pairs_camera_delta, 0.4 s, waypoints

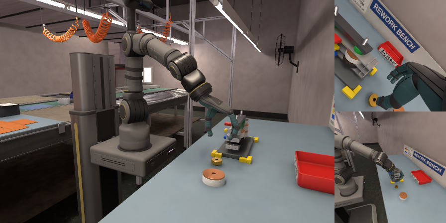R 150 63 582, 3 98 21, 88 7 -46, 44, tips 13 11 105, 18 68 105, 4 67 105. Base. Camera 258, 0 -98 -19

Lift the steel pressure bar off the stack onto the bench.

position x=+58 y=-76 z=+63 rotation rx=+0.1 ry=-0.2 rz=-0.1 grip=+1 thumb thumb_x=+0 thumb_y=+0 thumb_z=+0 index index_x=+0 index_y=+0 index_z=+0 middle middle_x=-1 middle_y=+1 middle_z=+0
